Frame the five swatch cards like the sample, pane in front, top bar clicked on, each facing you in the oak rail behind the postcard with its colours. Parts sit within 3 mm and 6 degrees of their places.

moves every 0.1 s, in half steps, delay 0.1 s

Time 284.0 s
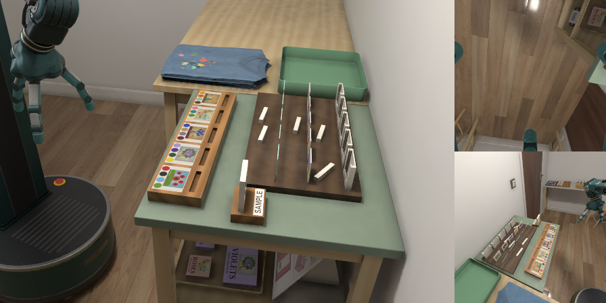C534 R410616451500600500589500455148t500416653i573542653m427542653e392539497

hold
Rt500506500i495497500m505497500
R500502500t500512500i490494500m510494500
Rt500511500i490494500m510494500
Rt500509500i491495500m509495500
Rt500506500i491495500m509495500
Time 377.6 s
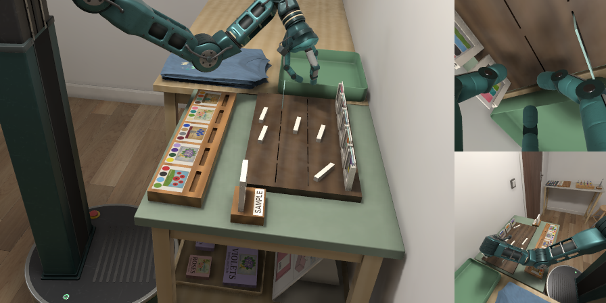C534 R557635547529596495467515593045t500463652i515509652m468518652e485623551

R425512515502502501500
R454508508
R480504502
hold
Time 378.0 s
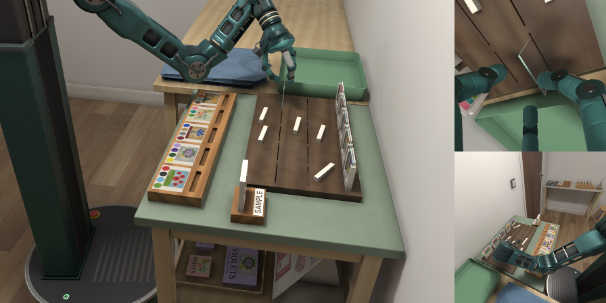C534 R546637550529596496468514594045t500463652i515509652m468518652e479630552

hold
hold
hold
R500518500499500502500
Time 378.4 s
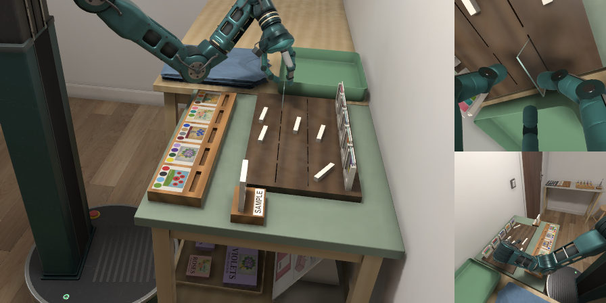C534 R546637550528596496468514594045t500463652i515509652m468518652e479630552

R500536500
R500540500
R500532500
R500520500
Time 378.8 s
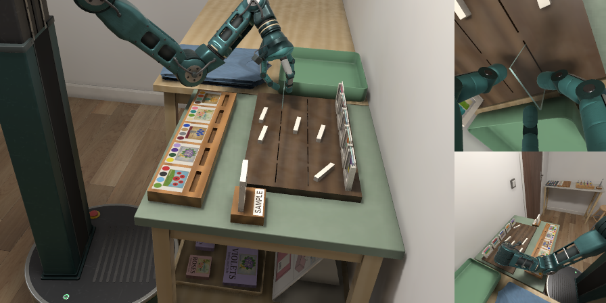C534 R546644550528596495467514593045t500463652i515509652m468518652e476633551

R500508500
hold
hold
Rt500509500i496498500m505497500
Ri491495496m505497501
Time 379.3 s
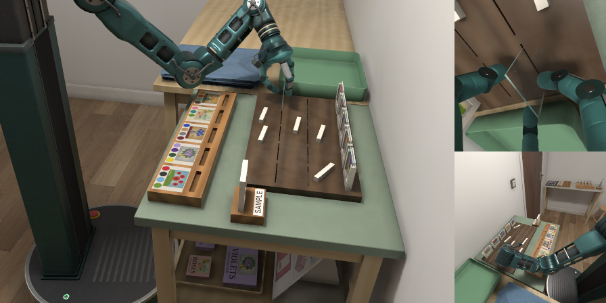C534 R546645550528596495467514593045t500463652i515509652m468518652e476633551

Rt500508500m505497501
Ri491495495m505497500
Ri493496496
Ri493496496
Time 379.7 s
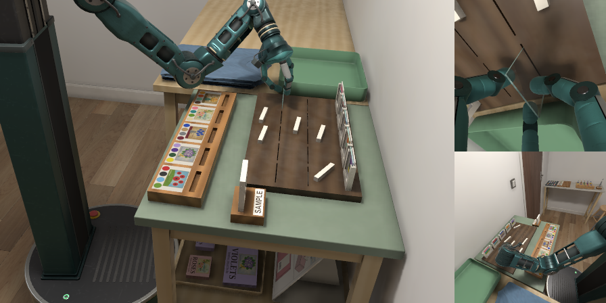C534 R546645550528596495467514593026t500473652i506503648m474515653e476633551

Ri494496497
Ri494497497
Ri494497497
Ri493496496m501499500
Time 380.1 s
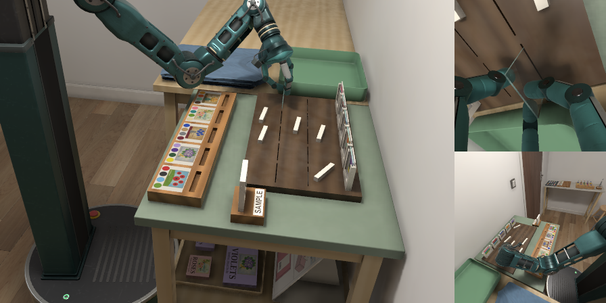C534 R546645550528596495467514593021t500472653i501500646m476514653e476633551

hold
Rt500502499i492496494m502499499
R500496500m503498499
R500474500500500497500t500503499i492495494
R503452500499500494500
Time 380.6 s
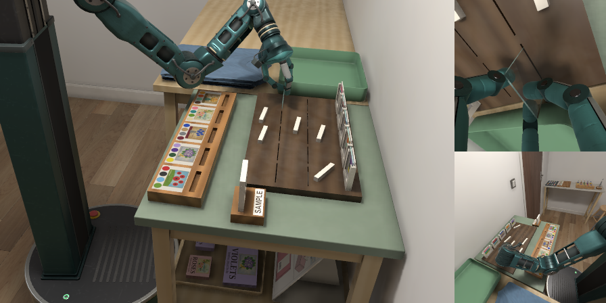C534 R546645550528596495467514593021t500472652i500500646m476514653e476633551

R525440495501500496500
R552442491504500498500
R580452486508500499500
R594464484510500501500
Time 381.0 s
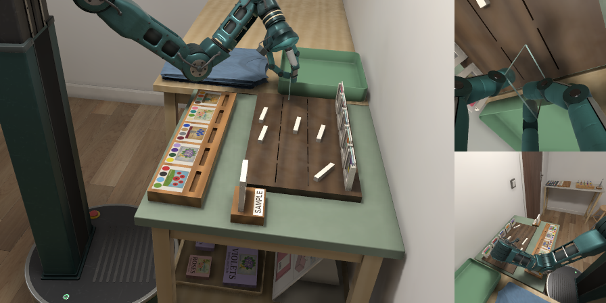C534 R554633548530595497468514594020t500473652i500500646m476514653e486623551

R599466481511500499500
R598468483511500499500
R587472484510500501500
R571478486508500499500
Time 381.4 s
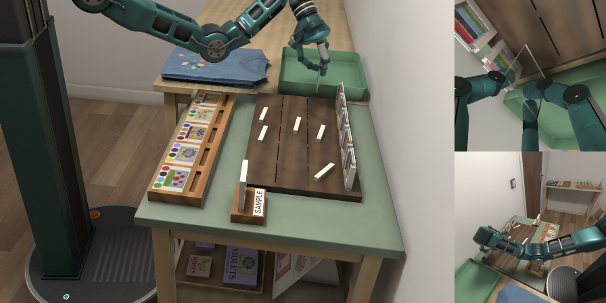C534 R574626545529596504467506594020t500473652i500500646m476514653e498604547

R545486493
R521494497
hold
R500500500
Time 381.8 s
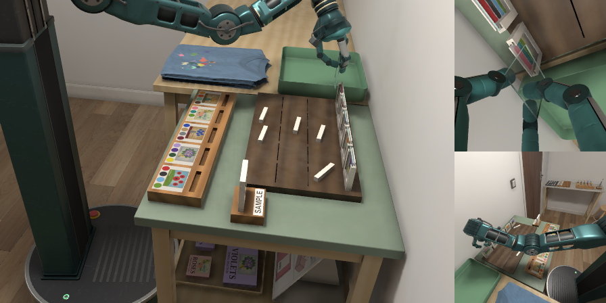C534 R582624543529595507468503595020t500473652i500500646m476514653e501597545

hold
hold
R511504496501498498500
R522508492503498500500
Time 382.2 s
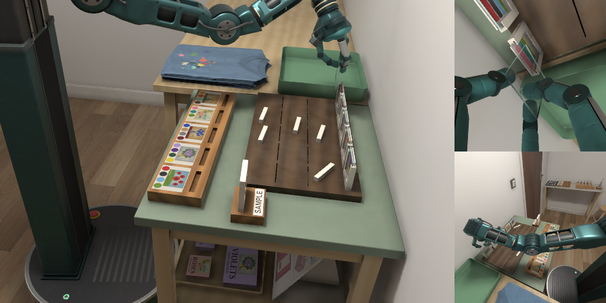C534 R582624543530595507467503594020t500473652i500500646m476514653e501597545

R526510491503498500500
R519510493
R508508494
hold
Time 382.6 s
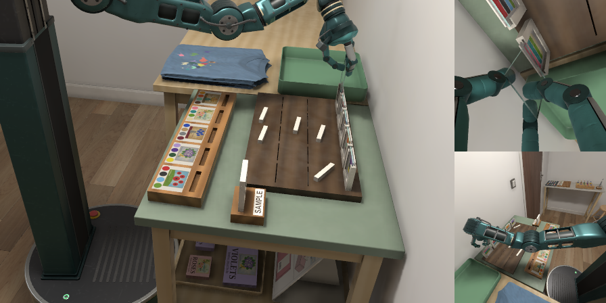C534 R587626542530595509466502594020t500473652i500500646m476514653e502593543

R498500499
hold
hold
R494500501
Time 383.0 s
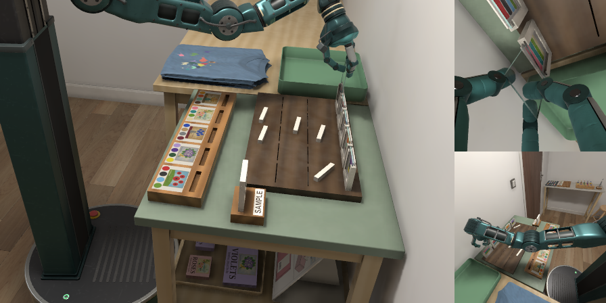C534 R587626541530595509466502594020t500473652i500500646m476514653e502594543

R492500501
R493500496
R498500493
R501502493497500500500
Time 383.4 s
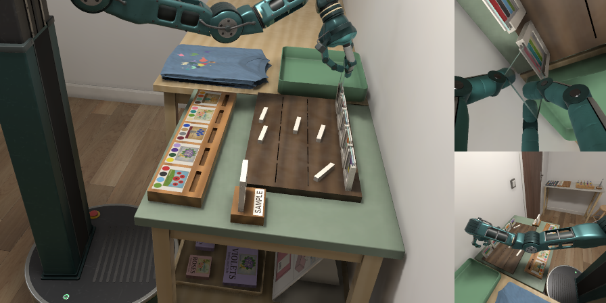C534 R585626541530595509466502594020t500473652i500500646m476514653e501596543

R501502496494500501500
R503504503490500502500
R504506508487500503500
R502508510487500503500
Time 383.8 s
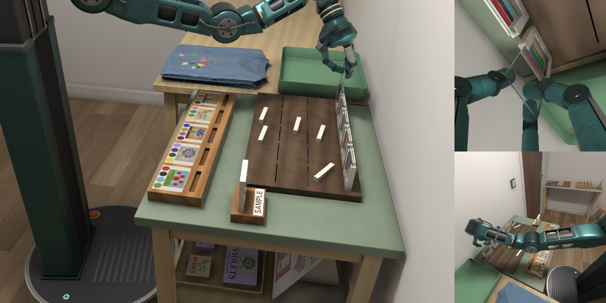C534 R586627541529596504466507594020t500473652i500500646m476514653e502594545

R501510506492500501500
R500506503
hold
hold
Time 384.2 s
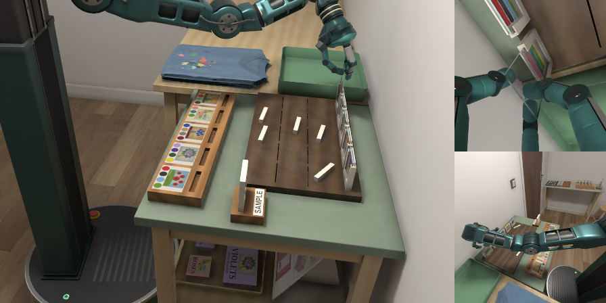C534 R586628542528596499466511593020t500473652i500500646m476514653e502594546

R500514503494500501500
R501530506492500501500
R501540506
R502540501
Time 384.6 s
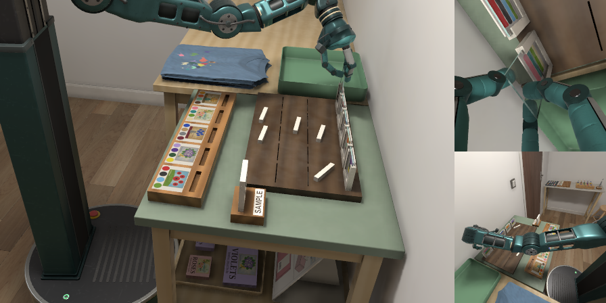C534 R586632542528596495466514593020t500473652i500500646m476514653e501595548

R498526499
hold
R498502499499500502500t500500501i498499498
Ri496498496m502499499
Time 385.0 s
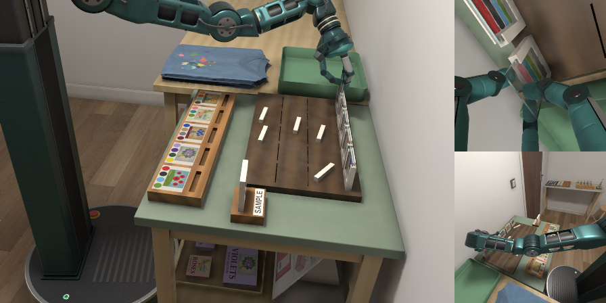C534 R586636542528596496466514593021t500473652i500500646m476514653e501596548

Rt500501500i495497495m502499500
Rt500491500i506504504m494503500
R500502500t500493499i505503501
Rt500493499
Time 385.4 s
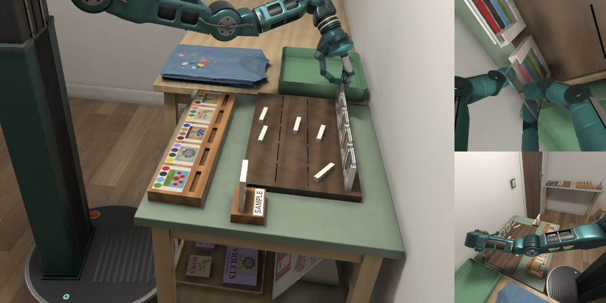C534 R586637542528596495466515593027t500468653i502501647m474515652e501596548

Rt500497500i505503501m496503500
Rt500499500i507504503m498501500
Rt500501500i508505504
Ri508505504
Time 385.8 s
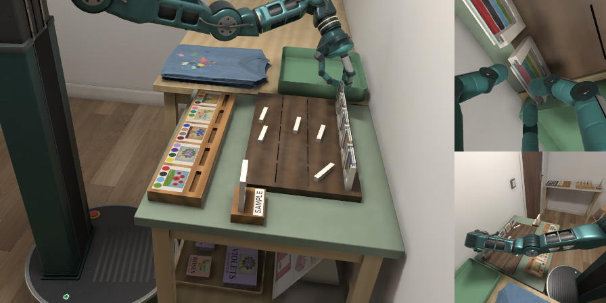C534 R586637542528596495466515593038t500464653i509505648m469518652e501596548

Ri508504503
Ri507504502
Ri505503501
hold
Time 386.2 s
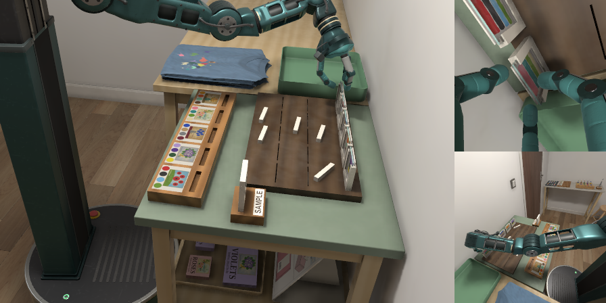C534 R586637542528596495466515593044t500465652i518510652m469518652e501596548

hold
R495486491500500503500t500505500i503501500m505497500
R487476478502502507500m509495500
R464492459504506511500t500505500m504497500
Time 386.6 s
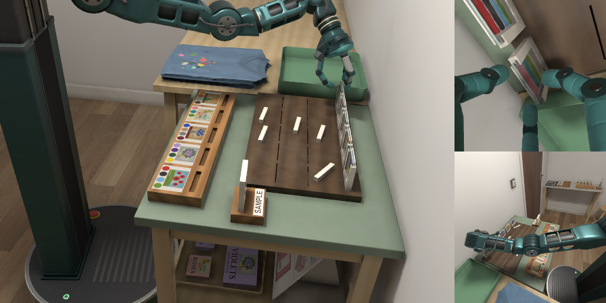C534 R585635541526596495466514593043t500467652i521512652m471516653e501595546

R439516442504508517500t500505500m505497500
R427532431505510522500t500505500
R425532430505510522500t500506498i492495497m509495497
R425532430505510522500t500501500i500500501m501499500
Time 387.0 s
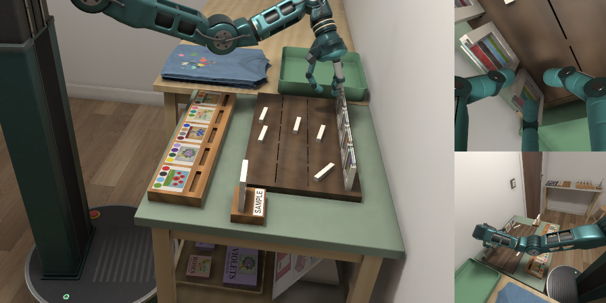C534 R573638529514599497471507595035t500474652i522513652m478513653e498608539

R427530431505510522500i501501501
R436526442505508519500t500499501
R449522452503506515500
R469514472501504508500
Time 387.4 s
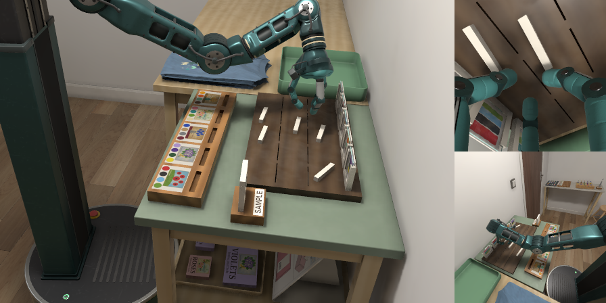C534 R558644516500600500476500597033t500474652i521512653m479512652e494616531

R487506487
hold
hold
hold
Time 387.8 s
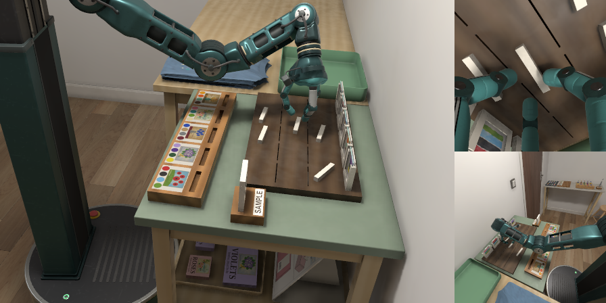C534 R555645513498600501477499597034t500475652i521512653m478512652e493617530

R500518500
R499538502
R499544502
R502536501500502500500
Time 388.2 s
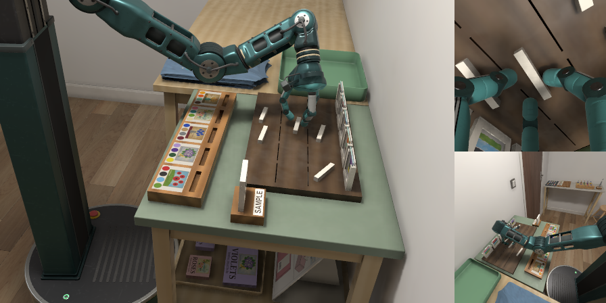C534 R555652513497600501477499597034t500475652i521512653m478512652e491619530

R500522500
hold
hold
Ri486492498
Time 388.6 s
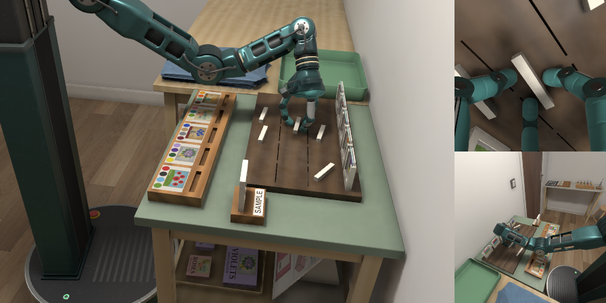C534 R555654513498600501478499598034t500475652i521512653m478512652e491620530

Ri484491496
R500502500i484491494
Ri485491492
Ri482490490
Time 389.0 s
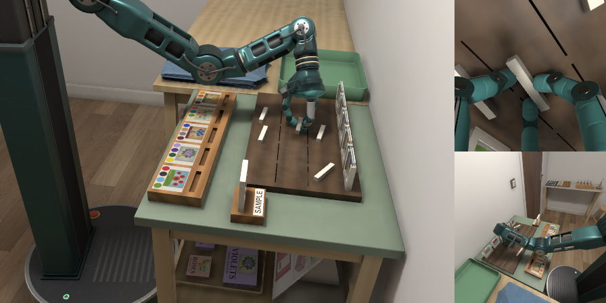C534 R555654513498600501478499598025t500474652i510506651m478513652e491620530

Ri482490489
Ri482490488
Rt500502500m501499500
hold
